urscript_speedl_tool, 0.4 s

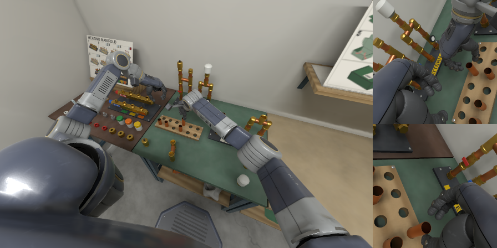R -18 541 505, 0 100 0, -27 0 96, 31, tips 15 24 124, 24 70 125, 7 70 125, -10 40 66, -22 39 60. L -149 422 518, 0 100 0, -89 0 -45, 31, tips 15 -24 124, 24 -70 125, 6 -70 125, -10 -41 66, -21 -39 59. Base. Head 22 51. Camera 1446, 0 78 63, 100 0 0

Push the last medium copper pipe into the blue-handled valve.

speedl(in_tool([-0.004, 0.000, 0.000, 0.00, 0.00, 0.00]), a=5) # right
rq_move(172) # right
set_thumb([0.000, 0.000, 0.000]) # right
set_index([0.000, 0.000, 0.000]) # right
set_middle([0.000, 0.000, 0.000]) # right
set_ring([0.000, 0.000, 0.000]) # right
set_little([0.000, 0.000, 0.000]) # right
speedl(in_tool([0.002, -0.002, -0.002, 0.00, 0.00, 0.00]), a=5) # left
rq_move(173) # left
set_thumb([0.000, 0.000, 0.000]) # left
set_index([0.000, 0.000, 0.000]) # left
set_middle([0.000, 0.000, 0.000]) # left
set_ring([0.000, 0.000, 0.000]) # left
set_little([0.000, 0.000, 0.000]) # left
set_base([0.000, 0.000, 0.000])
set_head([0.00, 0.00])
